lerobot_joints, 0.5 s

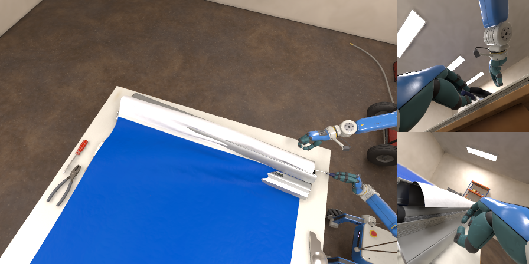R joints 69 30 -77 46 -22 4 120, 826 -47 67, 39 44 -81, 80 28 54, 2, tips 18 34 106, 18 60 108, 7 43 74. L joints 39 5 -78 53 100 96 -48, 623 -4 17, 99 13 -6, -3 -19 -98, 8, tips 15 -36 125, 24 -59 125, 7 -57 125. Torso joints 663. Base. Camera 1073 708 1161, 19 -49 -85, -91 -41 4
{"right_j1.pos": 68.8, "right_j2.pos": 30.3, "right_j3.pos": -76.9, "right_j4.pos": 46.2, "right_j5.pos": -21.6, "right_j6.pos": 4.3, "right_j7.pos": 119.8, "right_grip.pos": 2, "right_thumb_x.pos": 17.9, "right_thumb_y.pos": 34.2, "right_thumb_z.pos": 106.5, "right_index_x.pos": 18.3, "right_index_y.pos": 59.8, "right_index_z.pos": 108.1, "right_middle_x.pos": 6.5, "right_middle_y.pos": 43.3, "right_middle_z.pos": 73.7, "left_j1.pos": 39.2, "left_j2.pos": 4.9, "left_j3.pos": -77.9, "left_j4.pos": 53.0, "left_j5.pos": 100.1, "left_j6.pos": 96.2, "left_j7.pos": -47.7, "left_grip.pos": 8, "left_thumb_x.pos": 14.8, "left_thumb_y.pos": -35.6, "left_thumb_z.pos": 124.6, "left_index_x.pos": 23.7, "left_index_y.pos": -59.0, "left_index_z.pos": 125.0, "left_middle_x.pos": 6.6, "left_middle_y.pos": -57.2, "left_middle_z.pos": 125.1, "t1.pos": 662.6, "forward.pos": 0.0, "left.pos": 0.0, "turn_left.pos": 0.0}

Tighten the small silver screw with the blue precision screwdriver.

{"right_j1.pos": 68.9, "right_j2.pos": 30.4, "right_j3.pos": -76.9, "right_j4.pos": 46.4, "right_j5.pos": -21.6, "right_j6.pos": 4.2, "right_j7.pos": 119.8, "right_grip.pos": 3, "right_thumb_x.pos": 17.9, "right_thumb_y.pos": 33.6, "right_thumb_z.pos": 106.0, "right_index_x.pos": 18.3, "right_index_y.pos": 60.0, "right_index_z.pos": 108.3, "right_middle_x.pos": 6.5, "right_middle_y.pos": 43.3, "right_middle_z.pos": 73.9, "left_j1.pos": 42.3, "left_j2.pos": 0.2, "left_j3.pos": -78.3, "left_j4.pos": 50.8, "left_j5.pos": 114.3, "left_j6.pos": 103.8, "left_j7.pos": -31.9, "left_grip.pos": 0, "left_thumb_x.pos": 16.9, "left_thumb_y.pos": -44.8, "left_thumb_z.pos": 121.5, "left_index_x.pos": 22.5, "left_index_y.pos": -53.1, "left_index_z.pos": 123.1, "left_middle_x.pos": 6.4, "left_middle_y.pos": -56.0, "left_middle_z.pos": 124.6, "t1.pos": 662.4, "forward.pos": 0.0, "left.pos": 0.0, "turn_left.pos": 0.0}
